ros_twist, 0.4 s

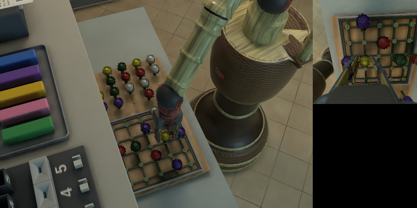R 597 180 87, 0 0 -100, 98 -19 0, 43. Camera 941 637 1272, -28 -43 -86, -86 51 2

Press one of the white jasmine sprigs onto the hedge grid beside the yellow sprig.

twist: {linear: {x: 0.001, y: -0.002, z: 0.038}, angular: {x: 0.00, y: 0.00, z: 0.00}}
gripper: {position: 0.042}
